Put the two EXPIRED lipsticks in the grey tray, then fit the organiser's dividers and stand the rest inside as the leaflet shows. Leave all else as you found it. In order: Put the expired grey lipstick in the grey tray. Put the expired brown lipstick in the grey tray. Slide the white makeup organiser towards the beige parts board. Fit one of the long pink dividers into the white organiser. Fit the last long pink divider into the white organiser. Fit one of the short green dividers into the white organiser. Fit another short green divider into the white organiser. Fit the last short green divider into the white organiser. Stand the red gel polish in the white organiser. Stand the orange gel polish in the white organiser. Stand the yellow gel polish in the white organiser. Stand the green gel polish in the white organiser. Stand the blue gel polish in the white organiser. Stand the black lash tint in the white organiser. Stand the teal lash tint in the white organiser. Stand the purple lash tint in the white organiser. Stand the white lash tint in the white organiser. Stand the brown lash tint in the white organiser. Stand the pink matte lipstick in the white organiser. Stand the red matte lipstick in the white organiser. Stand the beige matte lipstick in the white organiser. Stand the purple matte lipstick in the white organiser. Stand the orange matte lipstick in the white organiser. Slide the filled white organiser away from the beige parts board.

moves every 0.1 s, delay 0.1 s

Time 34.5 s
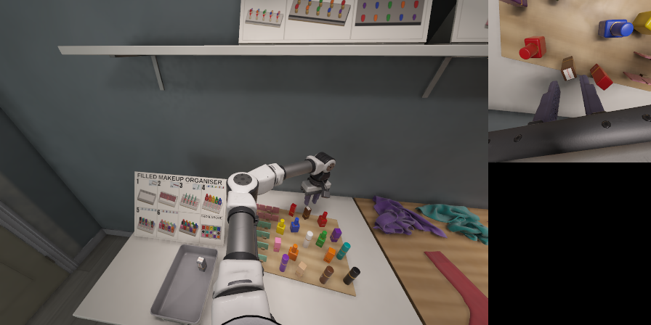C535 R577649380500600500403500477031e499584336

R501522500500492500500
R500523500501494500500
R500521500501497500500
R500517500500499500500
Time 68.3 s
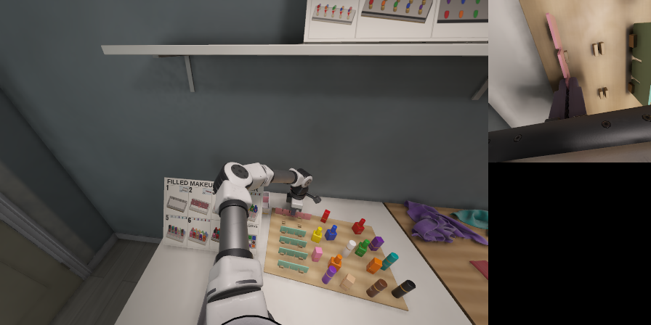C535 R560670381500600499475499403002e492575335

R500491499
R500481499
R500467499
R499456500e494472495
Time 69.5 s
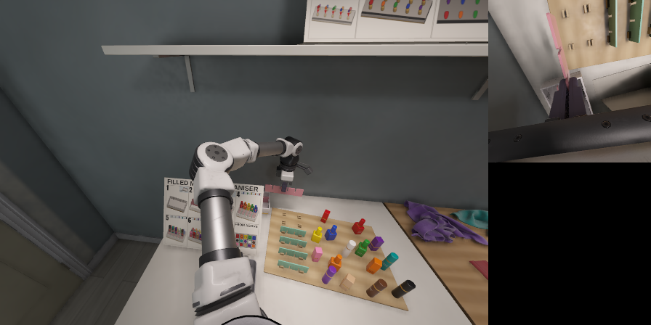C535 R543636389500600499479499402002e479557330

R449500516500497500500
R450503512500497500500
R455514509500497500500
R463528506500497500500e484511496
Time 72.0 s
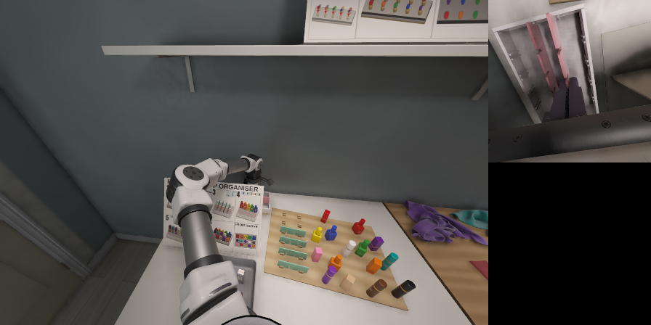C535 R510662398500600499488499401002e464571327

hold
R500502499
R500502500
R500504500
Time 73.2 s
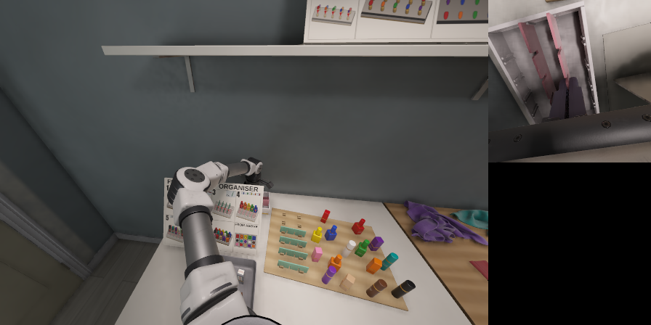C535 R510667397500600500487500401002e465574328

R500505500
hold
hold
R500501500500500500518
hold
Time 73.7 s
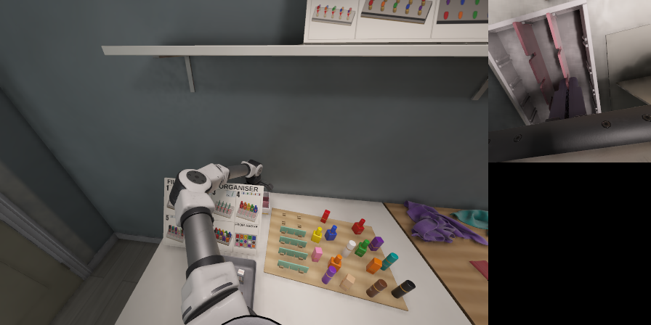C535 R510669397500600500487500401002e465575328

hold
hold
hold
hold
R500496500
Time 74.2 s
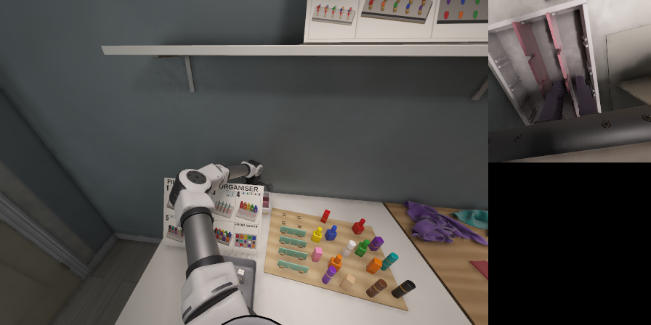C535 R510670397500600500487500401020e465575328

R500489500
R500480500
R500474500
R502465499
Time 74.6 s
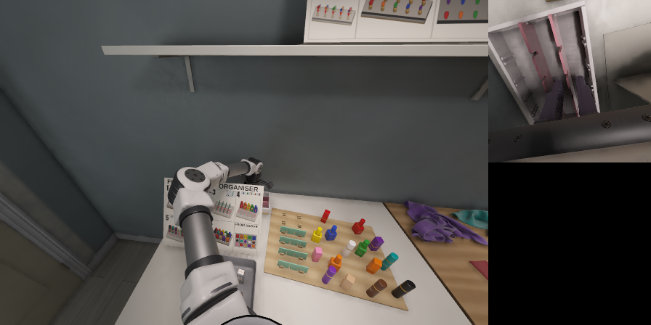C535 R510665397500600500487500401020e465573328

R506456498
R518455498
R533465496499500500500
R545479493
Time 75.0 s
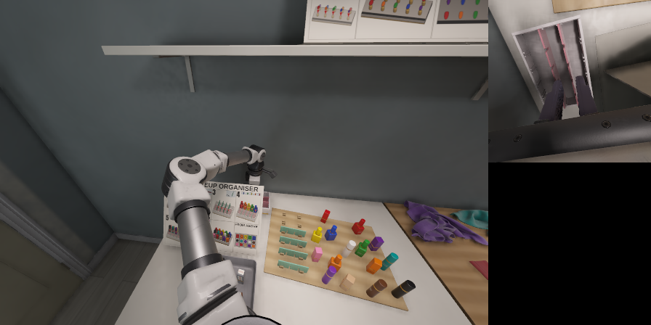C535 R514648397500600500487500401020e465563326

R550491490
R549497482
R545500473500501499500e517490503
R537501463500502499500e508487499
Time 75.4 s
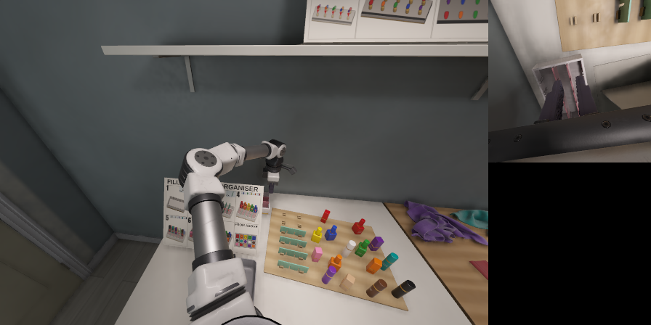C535 R534642392500600499487499401020e475560329

R527500456500504500500
R520502452500506500500
R517508451500506500500
R515518456500505500500e494509501
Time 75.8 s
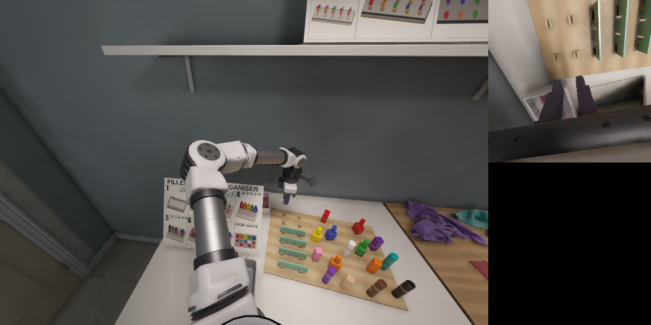C535 R547642374500600500482500402020e476554328

R512530465500504500500e496521505
R507534478
R504528490
R501519497
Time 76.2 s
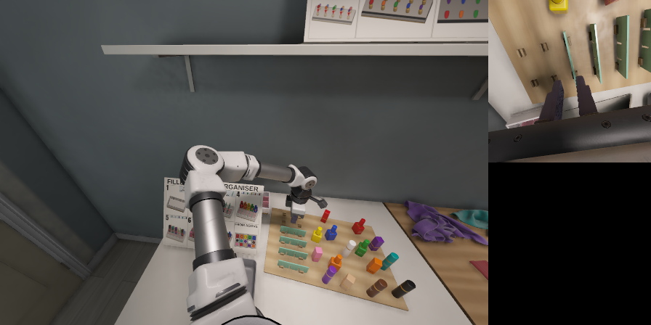C535 R552653358500600500476500403020e475559329

R500510499
R499504500
R500501500
hold
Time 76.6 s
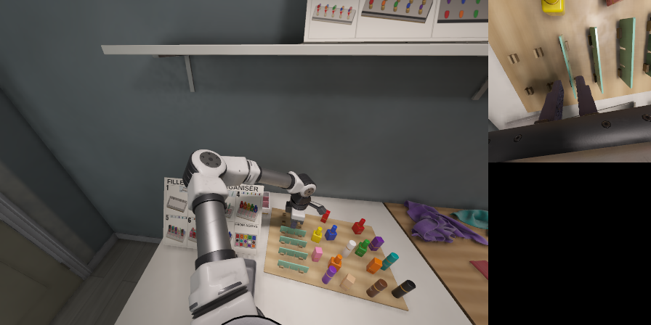C535 R553658357500600500476500403020e476562330

hold
R503506499
R505513498500501501500
R504519499
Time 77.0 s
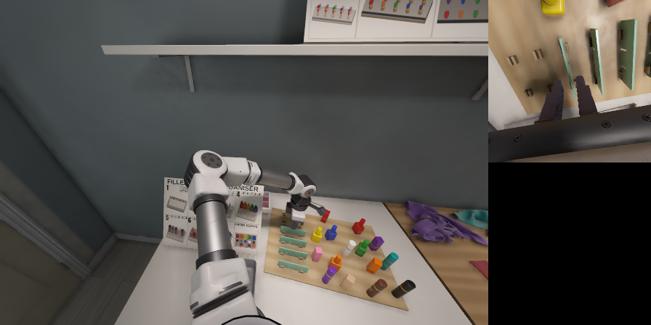C535 R553660357500600500476500403020e476562330

R503520499
R501518499
R500515500
R500510501
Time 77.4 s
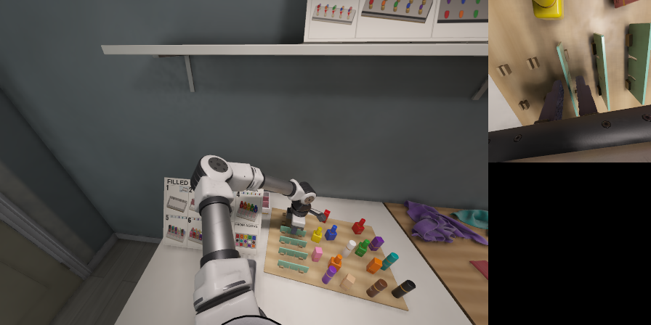C535 R554668357499600500475499403020e479567332

R501505500
hold
hold
hold
R499493500
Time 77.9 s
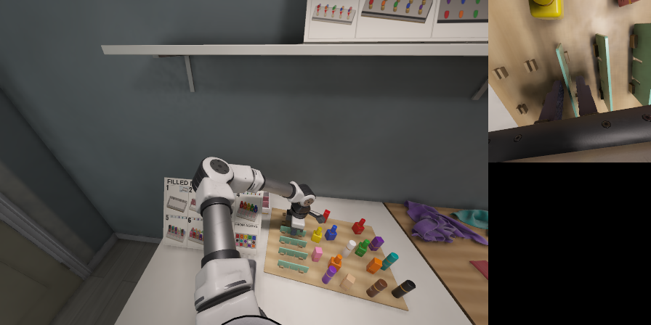C535 R555670357499600500475500403020e480569332

R499485500
R500479500
R500474500
R500464500
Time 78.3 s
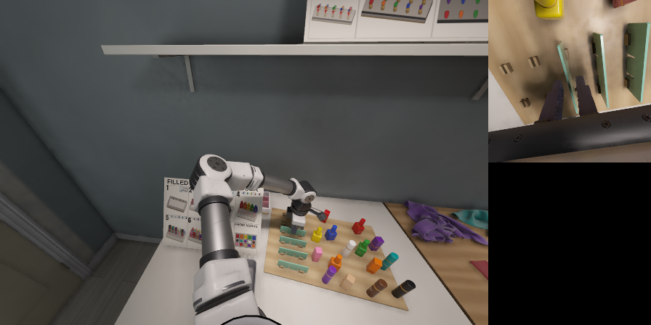C535 R554665357499600500475500403020e479565332

R499459500
R497478500
R495503501
R496517501
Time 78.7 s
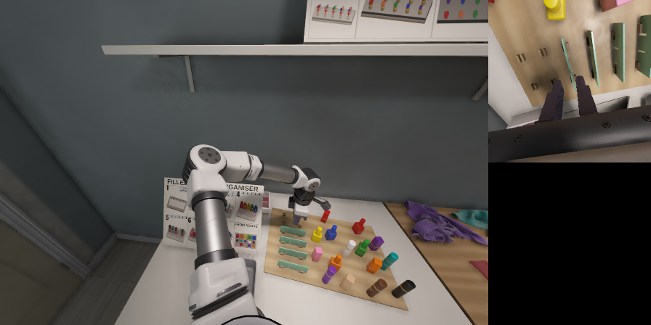C535 R554651357499600500475500403020e476558329

R498519501
R500513500
R500506500
R500502500
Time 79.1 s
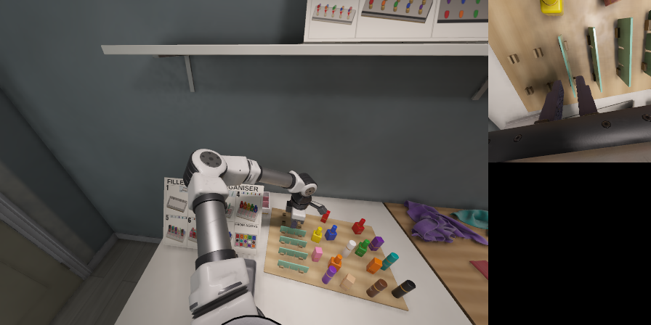C535 R553658357499600500475499403020e476561330

hold
hold
R501507500
R501514500
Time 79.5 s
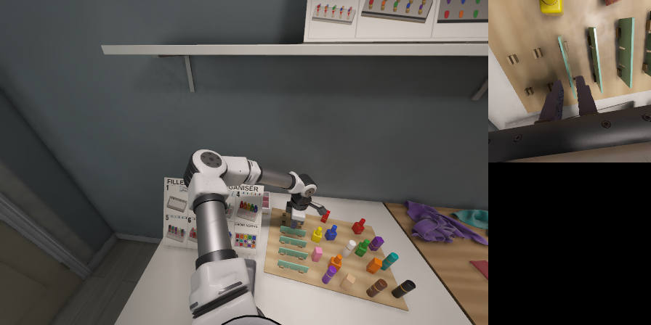C535 R553659357499600500475500403020e476562330

R500519500500499499500
R500520500
R500518500
R500514500
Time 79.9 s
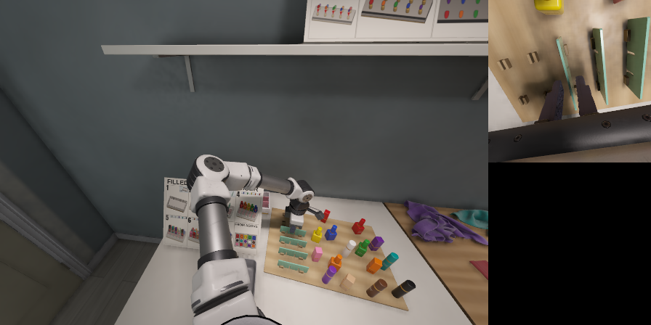C535 R553667357500600500476500403020e477566331

R500509500
R500505500
hold
hold
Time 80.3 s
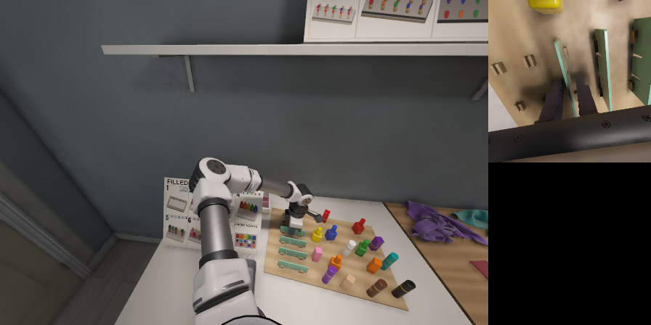C535 R553670357500600500476500403020e478569332

R500500500
hold
R500500500500500500480
hold
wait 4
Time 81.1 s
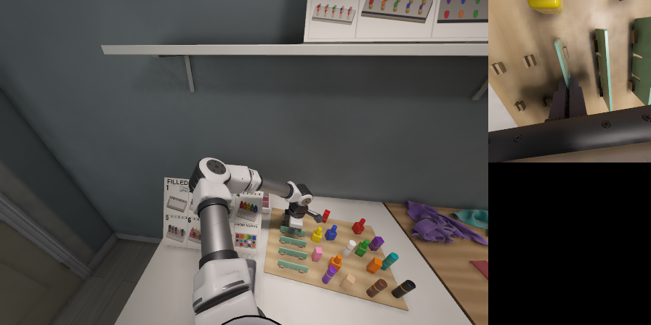C535 R553670357500600500476500403003e478569332

R500499500
R500491500
R500480500
R500467500
R499456500
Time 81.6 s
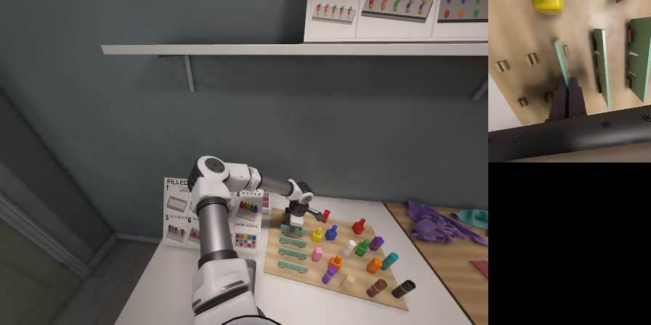C535 R553666357500600500476500403002e477566331

R498450502
R496451505499499500500
R494462510499492500500
R490475515500485500500e493493495
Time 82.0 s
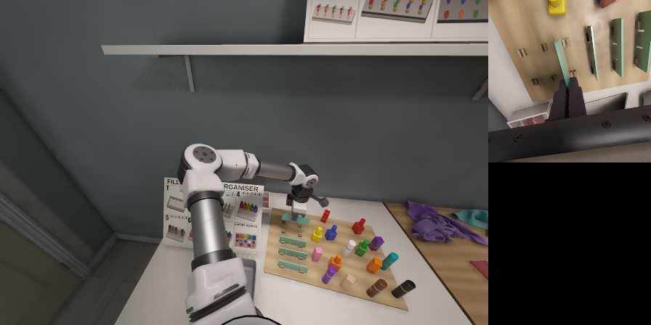C535 R552646358501600500476500403002e474555328

R488484519500483500500e491504498
R486489521500482500500e493505499
R485492523500482500500e496501499
R485495524500482500500
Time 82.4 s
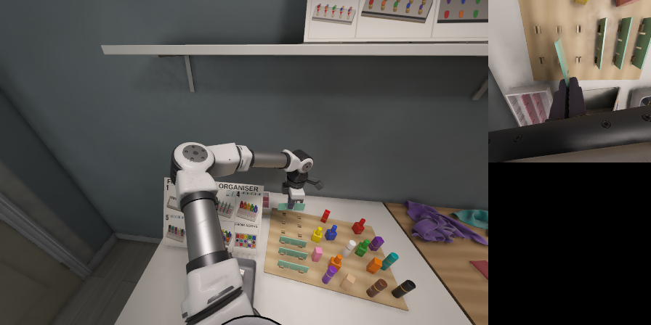C535 R547637366500600500501500400002e470555326

R485498524500482500500
R485499524500482500500
R485500524500482500500
R484500524501482500500
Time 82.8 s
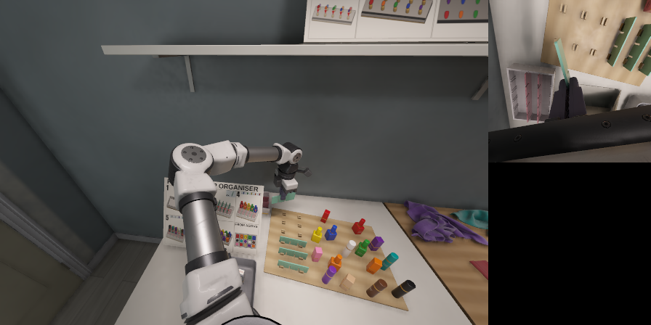C535 R540636377501600499528499404002e469555326

R483500523501482500500
R482500522500482500500
R480500520500482500500
R479500519500482500500
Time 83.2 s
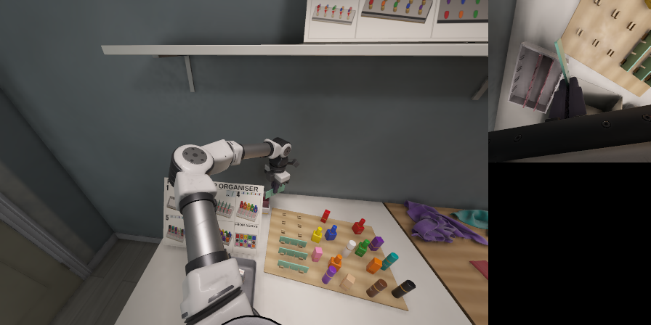C535 R533636387501600500553499415002e469556326

R477500517500482500500
R476500515500482501500
R474500513501482501500
R474499512501482500500
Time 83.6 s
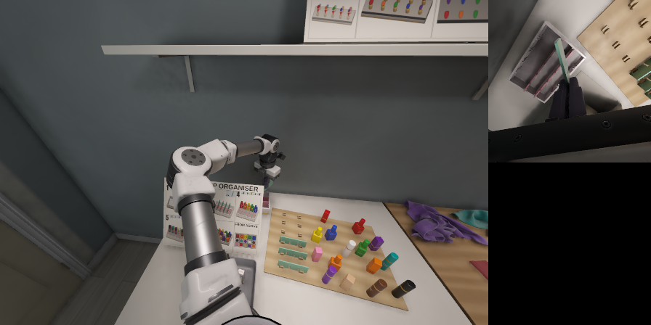C535 R523636394500600500574500433002e468557326

R473500510500482500500
R473501509500482500500
R473504508500483500500
R474507508500483500500
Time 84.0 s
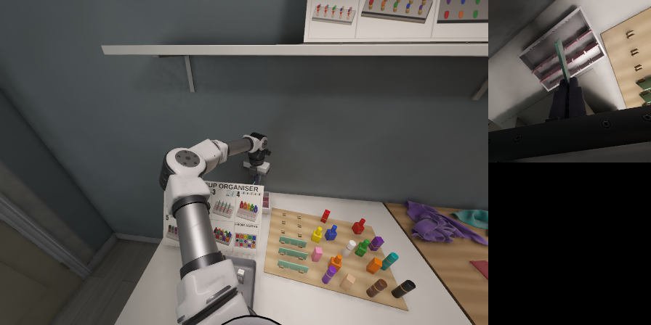C535 R512636399500600500590500456002e464557324

R476512508500482500500
R480518507500483500500
R484528506500488500500
R488535504501493500500
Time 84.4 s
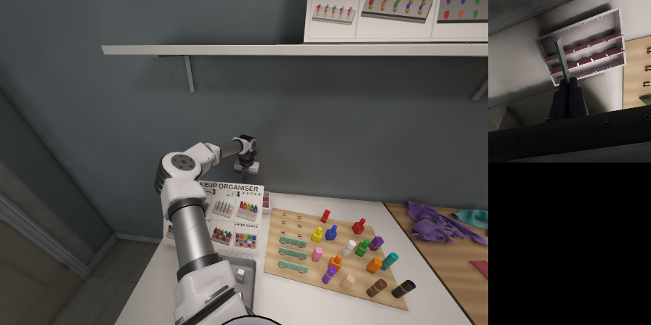C535 R501641402500600500598500480002e462560324

R494533502501497500500
R498524501
R501513500
R500505500
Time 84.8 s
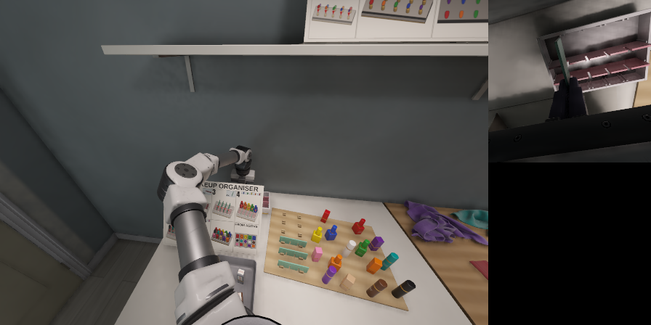C535 R498655403500600501599500487002e461567325

R500501500
hold
hold
R500505500499500501500
R500510500
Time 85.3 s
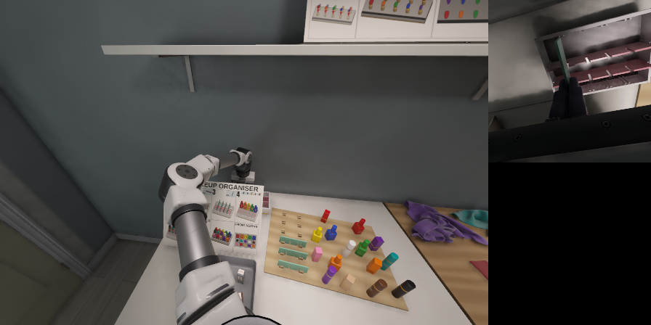C535 R498656403500600501599500487002e461568326

R501513500499500500500
R501511500
R501507501
R501504501500499500500
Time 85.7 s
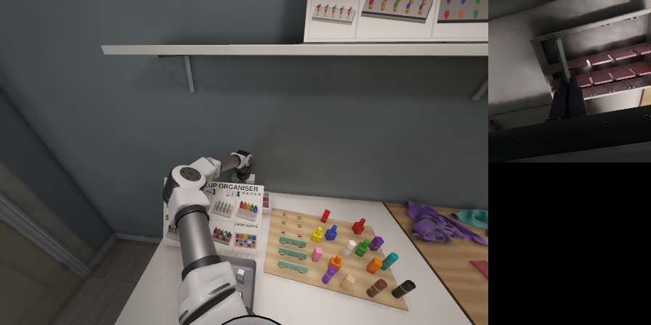C535 R498661403499600499599501487002e463571327

R500502500
R498501499500499500500
R497501499
R498501500500501500500
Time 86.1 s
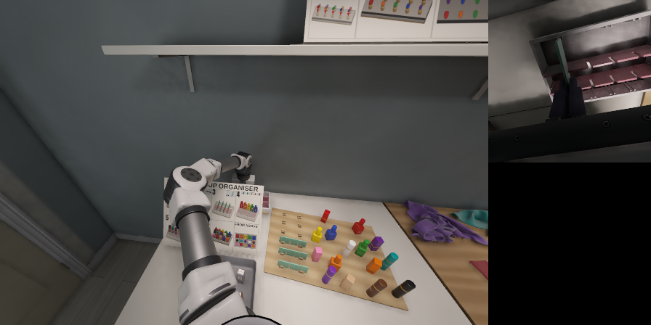C535 R498662403500600500599500488002e463572327

R500501501500502500500
R501501500
R502501500
hold
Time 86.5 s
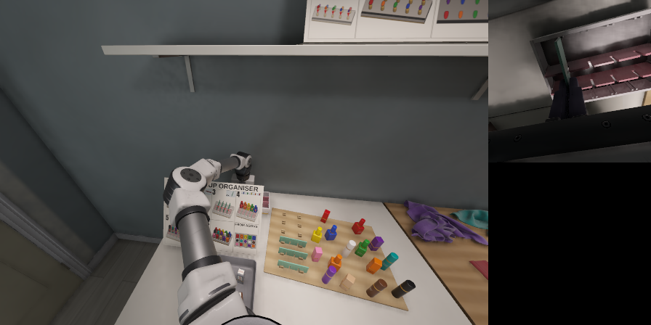C535 R498662403500600500599500486002e463572327

R501500500500499500500
R500502500
R500505500
R500507500
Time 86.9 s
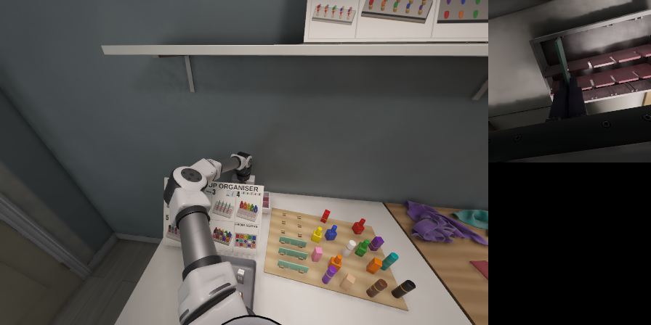C535 R498662403499600500599501487002e463572327

R500505500
hold
hold
R500506500
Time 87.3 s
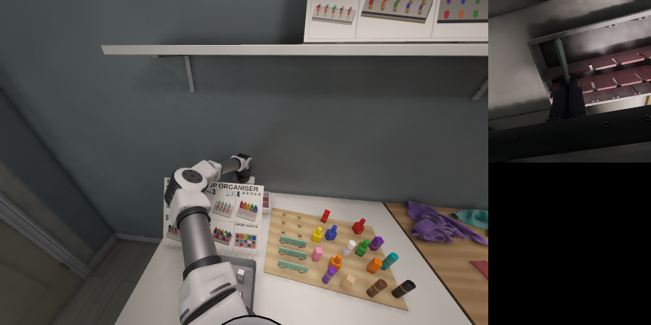C535 R498664403499600500599501487002e463573327

R500512500
R500513500
R500509500
hold
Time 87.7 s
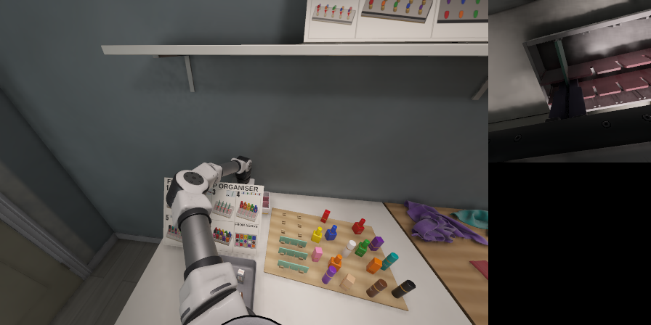C535 R498668403500600499599500487002e464576327

R500501500
hold
hold
R500501500499500500518
hold
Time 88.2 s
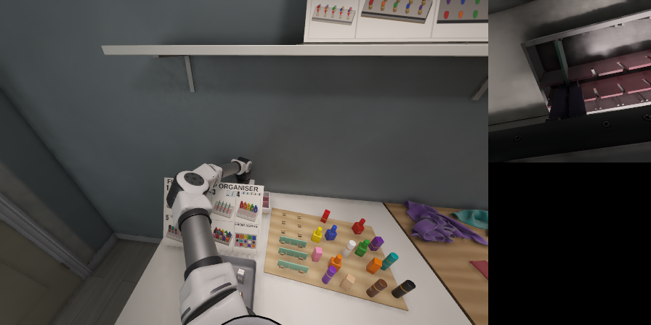C535 R498669403499600500599501487002e464576328

R500501500500500500500
hold
hold
hold
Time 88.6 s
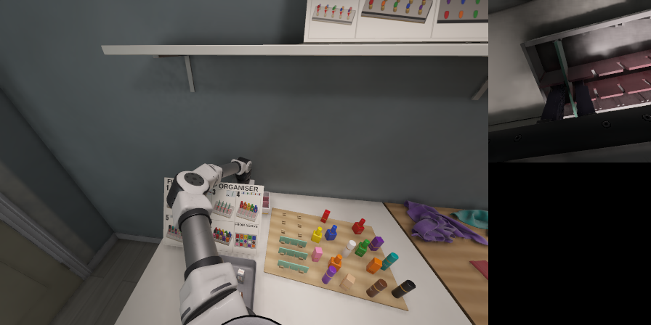C535 R498669403499600500599501487020e464576327

R500496500
R500489500
R500480500
R500473500
